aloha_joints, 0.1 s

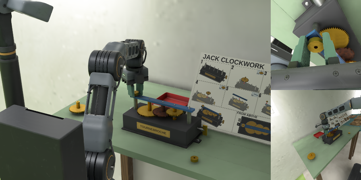R joints -15 27 79 0 75 -44, 551 129 146, 0 1 -100, 85 -53 0, 27. Torso joints 378. Base. Camera -885 -710 893, 79 46 -41, 49 -87 -3
[-0.255, 0.463, 1.371, 0.005, 1.301, -0.760, 0.28, 0.378, 0.000, 0.000, 0.000]

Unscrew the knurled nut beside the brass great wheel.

[-0.257, 0.460, 1.373, 0.000, 1.300, -1.237, 0.00, 0.378, 0.000, 0.000, 0.000]
